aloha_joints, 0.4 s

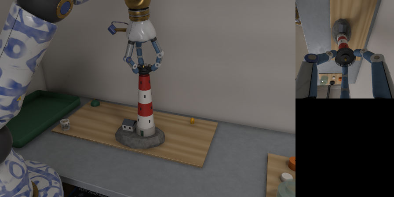R joints 68 29 67 83 -27 80 23, 505 -179 281, 10 -1 -100, 90 -42 9, 48, tips 0 -31 145, 29 17 146, -28 17 146. Torso joints 477. Base. Camera -252 -512 571, 83 35 -44, 38 -92 -2
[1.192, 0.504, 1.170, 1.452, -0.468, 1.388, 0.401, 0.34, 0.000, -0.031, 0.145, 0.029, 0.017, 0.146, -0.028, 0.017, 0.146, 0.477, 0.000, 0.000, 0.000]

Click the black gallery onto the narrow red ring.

[1.193, 0.506, 1.166, 1.463, -0.469, 1.375, 0.402, 0.24, 0.000, -0.003, 0.133, -0.007, -0.002, 0.125, 0.009, -0.002, 0.123, 0.477, 0.000, 0.000, 0.000]
